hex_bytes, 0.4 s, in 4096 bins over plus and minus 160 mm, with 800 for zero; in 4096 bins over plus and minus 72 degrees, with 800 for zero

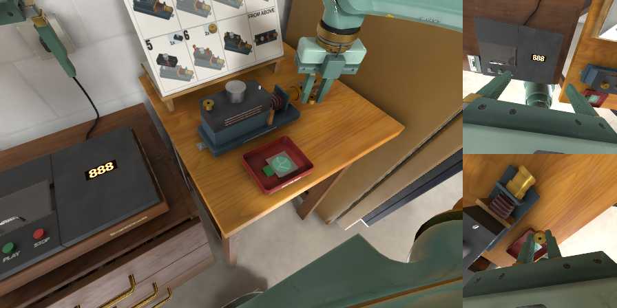R 182 319 389, -1 100 1, 100 1 -2, 22. L -301 188 271, 0 100 0, 89 0 45, 110. Base. Camera 453, 0 81 58, 100 0 0

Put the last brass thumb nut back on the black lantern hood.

90C5AD6C08037F8365FF3800800800800800800000800800800
